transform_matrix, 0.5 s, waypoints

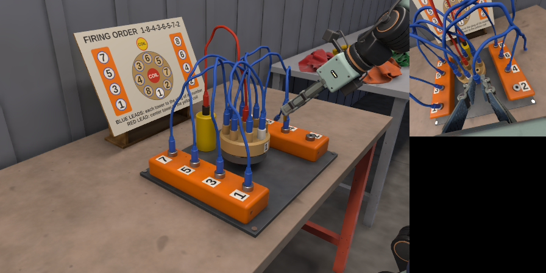R 444 264 997, 69 3 -72, 0 -100 -4, 16. Base. Camera 93 1004 1311, 58 -68 -45, -76 -65 0
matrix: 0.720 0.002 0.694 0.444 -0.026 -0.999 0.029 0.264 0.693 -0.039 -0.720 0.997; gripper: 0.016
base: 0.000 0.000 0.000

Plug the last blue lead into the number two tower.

matrix: 0.684 0.200 0.702 0.502 0.138 -0.980 0.145 0.263 0.716 -0.002 -0.698 0.985; gripper: 0.000
